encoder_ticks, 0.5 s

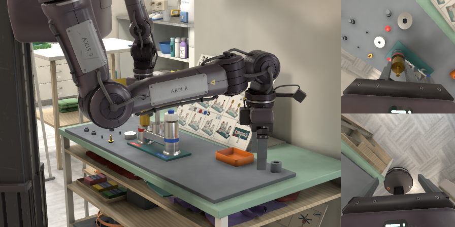R joints 12 -5 -26 87 7 -100 19, 477 -37 178, 0 0 -100, 0 -100 0, 110. L joints -10 104 -66 100 -13 5 -12, 160 565 126, 0 0 -100, 96 -29 0, 35. Torso joints 931. Base. Camera 335 -1282 608, -5 97 -25, 100 4 -2
2188,1994,1748,3039,2132,908,2269,110,1930,3236,1299,3184,1900,2100,1909,35,931,0,0,2048

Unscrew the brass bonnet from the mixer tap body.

2188,1994,1748,3038,2132,908,2269,110,2030,3227,1225,3183,1872,2096,2660,23,931,0,0,2048
